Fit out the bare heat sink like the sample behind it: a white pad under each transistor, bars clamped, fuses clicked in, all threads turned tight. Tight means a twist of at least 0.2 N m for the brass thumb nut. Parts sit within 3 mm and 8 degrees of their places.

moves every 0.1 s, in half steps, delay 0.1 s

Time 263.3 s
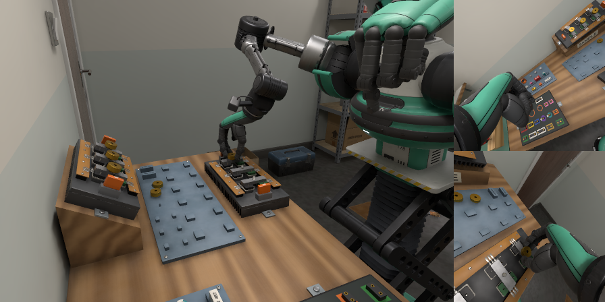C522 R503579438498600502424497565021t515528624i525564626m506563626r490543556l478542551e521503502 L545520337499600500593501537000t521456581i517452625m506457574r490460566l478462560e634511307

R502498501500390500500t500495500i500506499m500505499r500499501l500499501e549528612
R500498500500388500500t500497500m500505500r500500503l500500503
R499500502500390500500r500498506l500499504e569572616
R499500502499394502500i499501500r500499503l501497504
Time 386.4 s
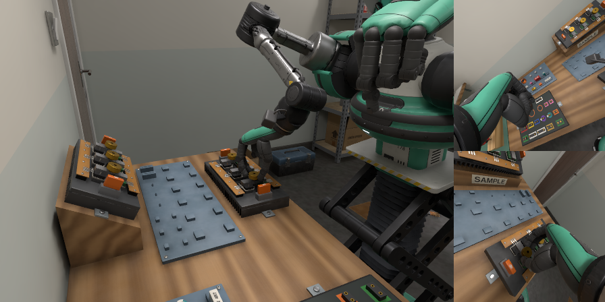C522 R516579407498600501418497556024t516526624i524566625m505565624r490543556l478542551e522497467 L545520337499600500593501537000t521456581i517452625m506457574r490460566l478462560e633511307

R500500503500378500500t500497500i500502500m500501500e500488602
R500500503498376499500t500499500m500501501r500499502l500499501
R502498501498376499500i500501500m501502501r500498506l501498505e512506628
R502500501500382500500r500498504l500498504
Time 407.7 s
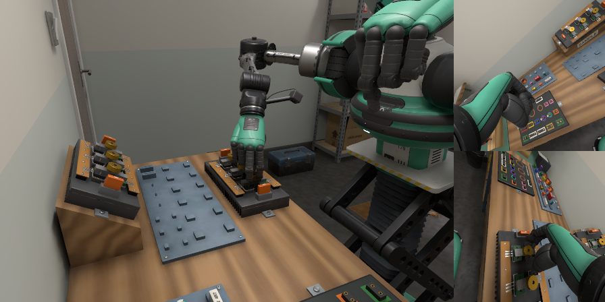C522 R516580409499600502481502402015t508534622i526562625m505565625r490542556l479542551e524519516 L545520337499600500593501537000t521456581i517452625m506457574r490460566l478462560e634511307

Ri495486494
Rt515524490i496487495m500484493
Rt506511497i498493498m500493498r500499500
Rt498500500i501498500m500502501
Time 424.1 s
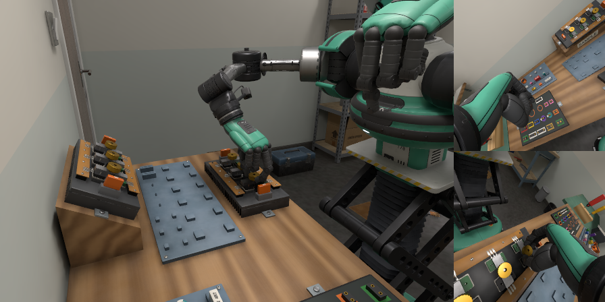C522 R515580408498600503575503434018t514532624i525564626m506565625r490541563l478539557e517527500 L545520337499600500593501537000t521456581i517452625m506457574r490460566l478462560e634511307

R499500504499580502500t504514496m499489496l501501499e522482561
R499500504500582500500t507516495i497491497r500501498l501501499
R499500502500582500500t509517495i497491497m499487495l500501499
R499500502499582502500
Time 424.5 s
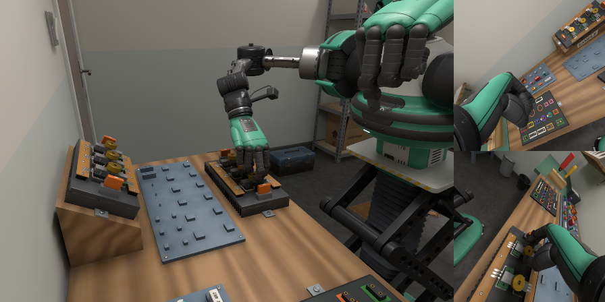C522 R516580409499600503529503404017t512532624i525562626m506566626r490541561l479540555e521524511 L545520337499600500593501537000t521456581i517452625m506457574r490460566l478462560e634511307

R499500502500582503500t508518494i497490496m500485494r500500499l500500499
R499500502499562502500t509520494i497489497m499484494
R493500502499532502500t506520493m499482493r500500499
hold
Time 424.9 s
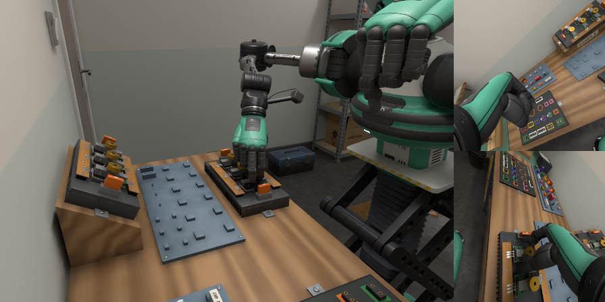C522 R517580408499600503482502402013t518535624i524558625m507567626r490541560l479540554e524521516 L546520337499600500593501537000t521456581i517452625m506457574r490460566l478462560e634511307

Rt500519493m498481492r500501499l500500499
hold
Rt500509497i499497499m499491497
Rt501500500i500501500m501500500r500499501l500500501
Rt500499500m501501500
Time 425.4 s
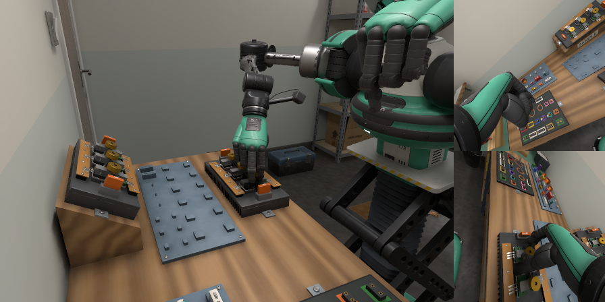C522 R517580408499600503480502402013t518534624i524558625m507567626r490542559l478540554e524521516 L546520337498600500593502537000t521456581i517452625m506457574r490460566l478462560e634511307

Rt500498500i500501500m501501500
Rt500498500i499501500m500501500
Rt500497500i499503500m500502500
Rt498491500i499512499m499507498r500500502l500500502
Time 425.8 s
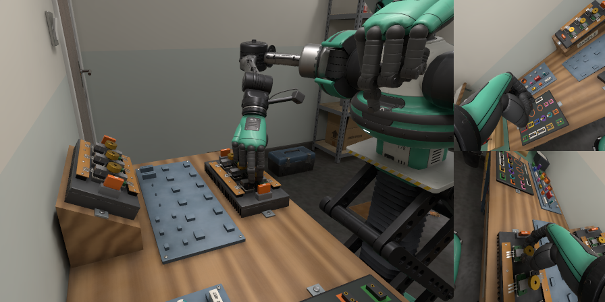C522 R517580409499600503480502402019t519532624i525561626m508570627r490541560l478540555e524521516 L545520337499600500593501537000t521456581i517452625m506457574r490460566l478462560e634511307

Rt497491500i498513498r500499504
Rt497492500i498511498m499502499r500499504
Ri500503500m499497500l500500502
Ri501498501r500500502l501499503
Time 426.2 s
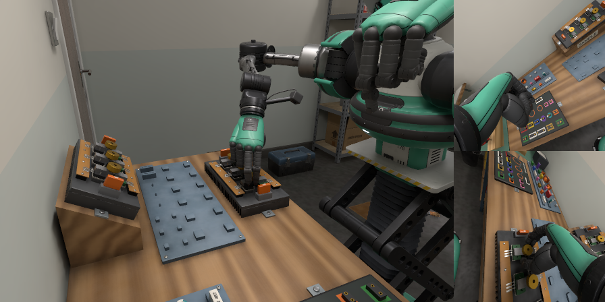C522 R515580409499600503479502402038t516523624i523575624m507576625r490540564l478540557e524521516 L545520338499600500593501537000t521456581i517452625m506457574r490460566l478462560e634511307

hold
Rm500499500
Rt499500500
Rt499499500
R501498498497488500500t500502500i500499500m500499500
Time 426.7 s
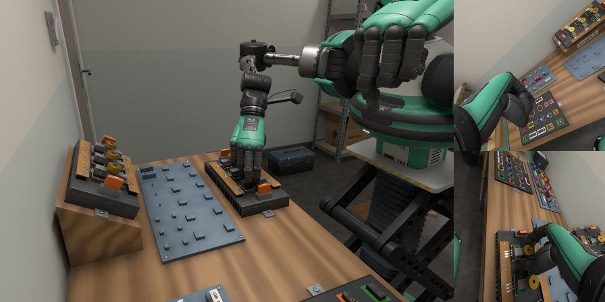C522 R516580409499600503479502402035t515522624i524572625m506572625r490540566l479539559e524521516 L545520337499600500593501537000t521456581i517452625m506457574r490460566l478462560e634511307

R498498496494466500500t501511498i499495499m500495498r500500499l500500499e500498500
R497498497496442499500t500504500i500498500m500498500r499500500l500499500
R497498497498424499500t501511498i499494499m500494499r500500498l500500498e488524480
R498498499500414500500t499494501i500502501m500502501r500500501l500500501
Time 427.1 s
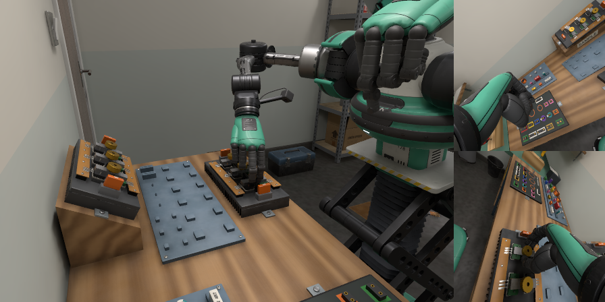C522 R515580408499600501516501401025t516529623i523569625m506569625r490540565l479539559e523523514 L545520337499600500593501537000t521456581i517452625m506457574r490460566l478462560e634511307

R501500498500404500500
R501500498500402500500t499492501
R498500499502418501500t500497501
R496500502503442503500t500504500i500495500m500496500
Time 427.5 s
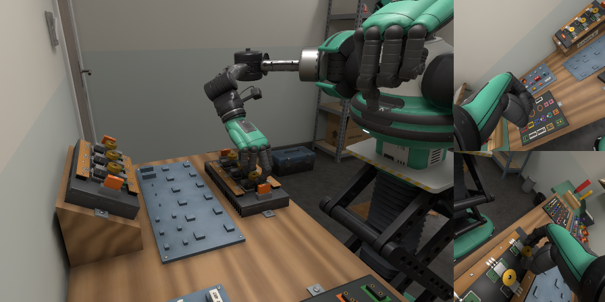C522 R516580408500600501569501427033t515523624i523571626m506571625r490540566l479539560e519528506 L545520337499600500593501537000t521456581i517452625m506457574r490460566l478462560e634511307

R497500503503470503500t500511500i500490500m500491500
Rt500513500i500488500m500488500
Rt500503499i500498499m500500499
Rt501510496i499494497m500497497r500501498l500500498
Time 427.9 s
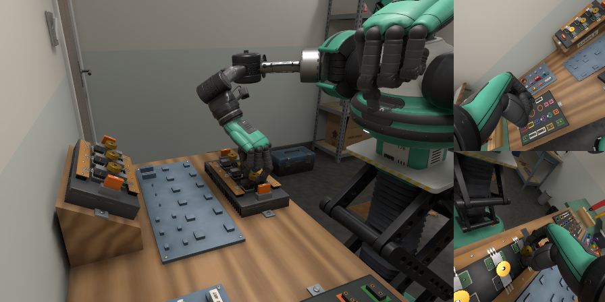C522 R516580408499600502581502442019t515530625i524565627m506564626r490540566l479539560e517529499 L545520337499600500593501537000t521456581i517452625m506457574r490460566l478462560e634511307

Rt503523490i498489495m499491494r500500497l501500497
R499500502500510500500t504528488i498484494m499487494
R500498503499538502500t503525489r500500497l501501497
R502498504500566503500t503527488i497482494m500485494r500500497e516486555
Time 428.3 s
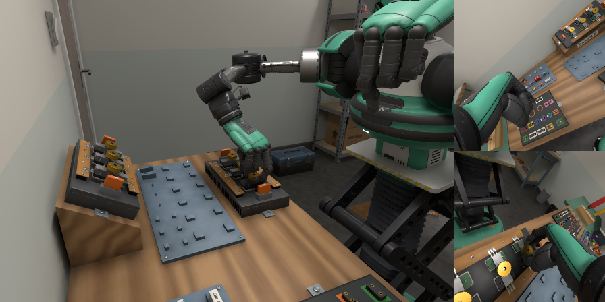C522 R515580408499600502578502438017t515533623i524565625m505565624r490540563l479539557e517529499 L545520337499600500593501537000t521456581i517452625m506457574r490460566l478462560e634511307

R500498503499578502500m500484494r500500497l500500498
R500498503500582500500t508527489r500500497l500500498
R499498502500582500500
R499498502499582502500t514527489m499482493r500501497l500501498
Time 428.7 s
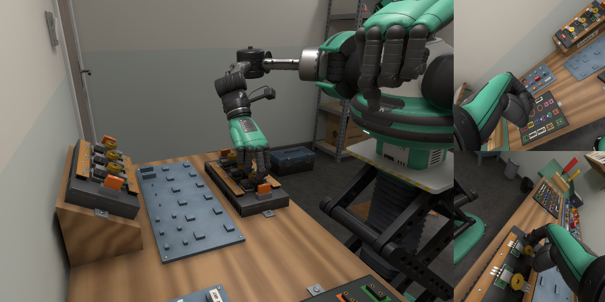C522 R516580409499600503534503406015t506534622i525562625m506566625r490540560l479540554e521526511 L545520337499600500593501537000t521456581i517452625m506457574r490460566l478462560e634511307

R500498503499582502500e515476526
R500498503499572502500t518526489i496484494l500501498
R502498501499544502500t519526489i496483494r499501499
hold
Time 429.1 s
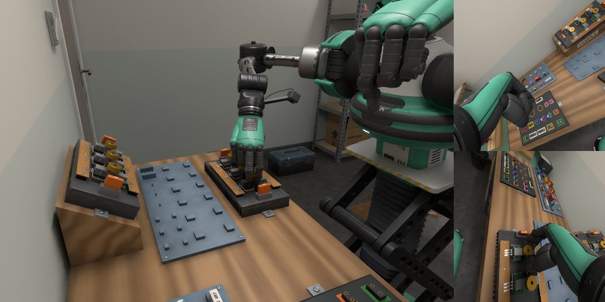C522 R515580408499600502482502402013t507535622i525564625m505563624r491541557l478541552e524522516 L545520337499600500593501537000t521456581i517452625m506457574r490460566l478462560e634511307

hold
Rt518527488i495481492m501488494r500501499l500501499
Rt512518494i496487496m501494497
Rt503504499i499497499m500499499r500499500l500499500
Rt499499500i501500500m499501500r500499501l500499501
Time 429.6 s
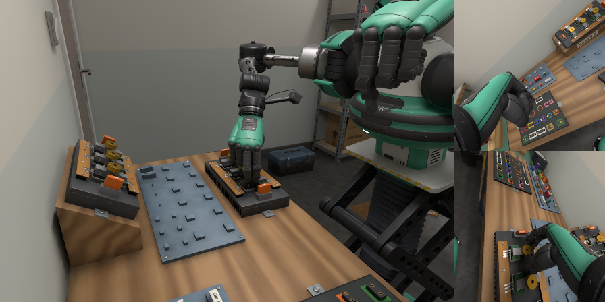C522 R515580409499600502479502402013t509535622i526565626m506561624r490542556l478542551e524522517 L545520337499600500593501537000t521456581i517452625m506457574r490460566l478462560e634511307

Rt500498500i500501500m499501500
Rt501498500i500501500m500501500
R504500501t501498500i499502500m500502500
Rt502491500i499506499m501507500r500500502l501500501
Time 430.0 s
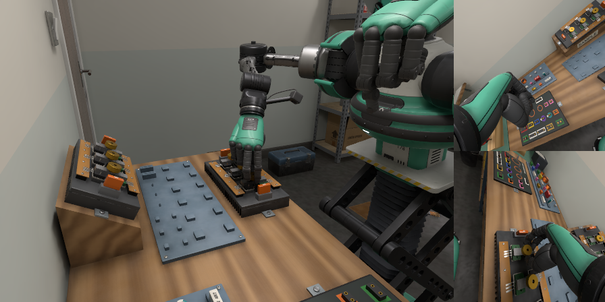C522 R515580409499600502479502402018t508533622i527567626m504564624r490541557l478541552e524522517 L545520337499600500593501537000t521456581i517452625m506457574r490460566l478462560e634511307

Rt504490501i499507499m501510500r500499504l501498503
Rt505491502i498504500m502510501r500499503l501498505
Rt505496502m501503501r500499506
Rt503498501i499499500l500500503
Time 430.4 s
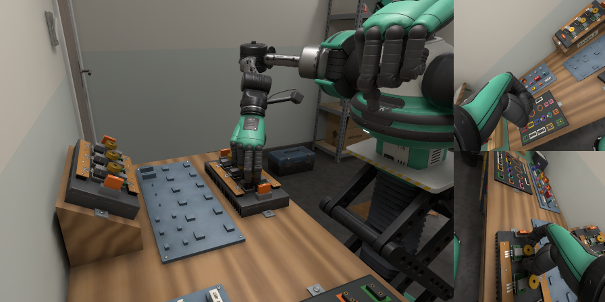C522 R516580409499600502479502402036t512523624i525573625m506575625r490540561l479539556e524522517 L545520337499600500593501537000t521456581i517452625m506457574r490460566l478462560e634511307

Rm500497500r500501503l500500503
Rt501500500r500500502
hold
Rr500500501
R500498500500494500500t500501500
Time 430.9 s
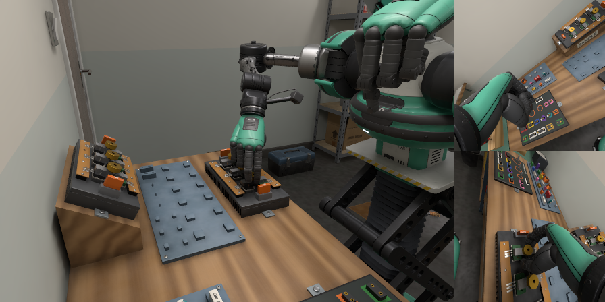C522 R516580409499600502479502402035t515522624i524572625m506572625r490540566l478539559e524522516 L545520337499600500593501537000t521456581i517452625m506457574r490460566l478462560e634511307

R500498497497474500500t501506499i499498500m500497499
R498498496496452499500t500501500i499500500m501500500
R498500496497432500500t500499500i500499500m501500500
R497498497500418500500
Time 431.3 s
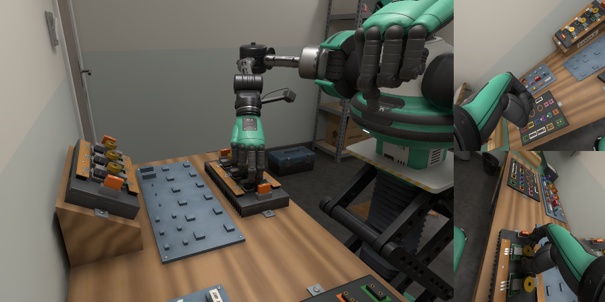C522 R516580408499600501503501400031t515525624i523571625m506571625r490540566l478539559e524523516 L545520337499600500593501537000t521456581i517452625m506457574r490460566l478462560e634511307

R498500499500406500500
R501500498498400499500m499500500e473516436
R500500500500412500500
R496498502503432503500t500501500i500499500m500499500
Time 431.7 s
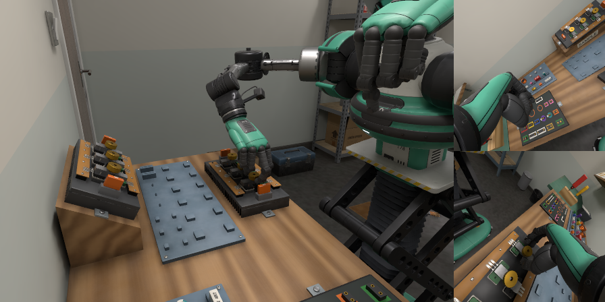C522 R516580408500600501564501423034t515523624i524571625m506571625r490540566l478539559e520527507 L545520337499600500593501537000t521456581i517452625m506457574r490460566l478462560e634511307

R497500503503460503500t500507500i500494500m500493500
R500500503502484501500t500511500i500489500m500489500
Rt500511500i500489500m500488500
Rt501502499i499500499m500499499
